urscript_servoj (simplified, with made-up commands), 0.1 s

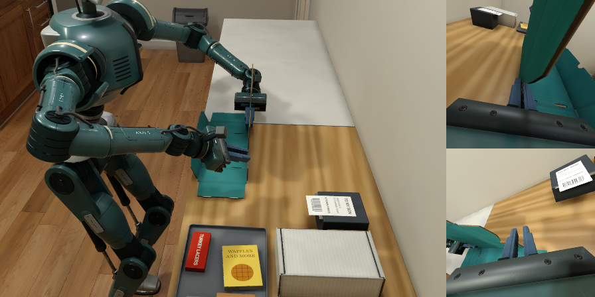R joints 105 72 -128 124 10 -18 102, 501 -210 1004, 75 49 -45, 36 -86 -35, 12. L joints 56 53 -79 86 -33 49 -95, 479 133 908, 7 -93 -37, -100 -8 0, 2. Torso joints 420. Base. Camera 607 -1213 1673, -13 83 -54, 99 16 0
right: servoj([1.8377, 1.2563, -2.2331, 2.1593, 0.1702, -0.3055, 1.7748])
right: rq_move(228)
left: servoj([0.9732, 0.9317, -1.3830, 1.4956, -0.5683, 0.8509, -1.6657])
left: rq_move(249)
set_torso([0.420])
set_base([0.000, 0.000, 0.0000])

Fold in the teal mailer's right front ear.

right: servoj([1.8153, 1.2769, -2.2171, 2.1647, 0.6833, -0.2838, 1.6457])
left: servoj([0.9828, 0.9313, -1.3927, 1.4974, -0.5846, 0.8488, -1.6556])
left: rq_move(255)
set_base([0.000, 0.000, -0.0001])
